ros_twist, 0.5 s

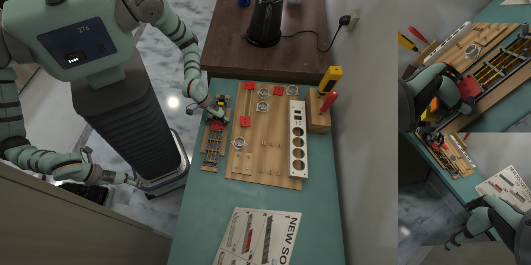R 438 -50 109, 0 0 -100, 47 88 0, 81, tips 13 -10 103, 18 89 104, 3 90 105. L 307 356 22, 14 -9 -99, -57 -82 0, 30, tips 13 -10 92, 13 -68 93, 5 -38 54. Base. Camera 769 163 819, -50 12 -86, 38 92 -9

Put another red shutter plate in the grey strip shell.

right_twist: {linear: {x: 0.000, y: 0.000, z: 0.000}, angular: {x: 0.00, y: 0.00, z: 0.00}}
right_gripper: {position: 0.081}
right_thumb: {thumb_x: 0.000, thumb_y: 0.000, thumb_z: 0.000}
right_index: {index_x: 0.000, index_y: 0.000, index_z: 0.000}
right_middle: {middle_x: 0.000, middle_y: 0.000, middle_z: 0.000}
left_twist: {linear: {x: 0.000, y: 0.000, z: 0.001}, angular: {x: 0.00, y: 0.00, z: 0.00}}
left_gripper: {position: 0.035}
left_thumb: {thumb_x: 0.001, thumb_y: 0.005, thumb_z: 0.004}
left_index: {index_x: 0.000, index_y: -0.006, index_z: 0.004}
left_middle: {middle_x: 0.000, middle_y: 0.001, middle_z: 0.012}
cmd_vel: {linear: {x: 0.000, y: 0.000}, angular: {z: 0.000}}
